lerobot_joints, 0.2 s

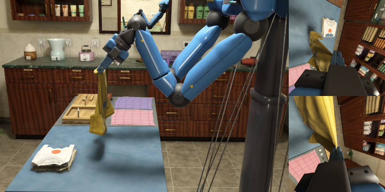R joints -11 32 121 -7 -113 -85, 619 -139 399, 64 0 -77, 77 0 64, 3. L joints -18 34 118 -12 -113 99, 620 89 399, 64 0 -77, 77 1 64, 2. Torso joints 725. Base. Camera 473 1234 644, -3 -95 -30, -100 2 2
{"right_j1.pos": -10.8, "right_j2.pos": 32.5, "right_j3.pos": 120.7, "right_j4.pos": -7.4, "right_j5.pos": -113.4, "right_j6.pos": -84.6, "right_grip.pos": 3, "left_j1.pos": -17.7, "left_j2.pos": 33.9, "left_j3.pos": 117.7, "left_j4.pos": -12.1, "left_j5.pos": -112.5, "left_j6.pos": 99.3, "left_grip.pos": 2, "t1.pos": 725.4, "forward.pos": 0.0, "left.pos": 0.0, "turn_left.pos": 0.0}

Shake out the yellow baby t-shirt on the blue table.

{"right_j1.pos": -10.9, "right_j2.pos": 32.5, "right_j3.pos": 120.7, "right_j4.pos": -7.4, "right_j5.pos": -113.4, "right_j6.pos": -84.7, "right_grip.pos": 0, "left_j1.pos": -17.7, "left_j2.pos": 33.9, "left_j3.pos": 117.7, "left_j4.pos": -12.2, "left_j5.pos": -112.5, "left_j6.pos": 99.4, "left_grip.pos": 0, "t1.pos": 725.4, "forward.pos": 0.0, "left.pos": 0.0, "turn_left.pos": 0.0}
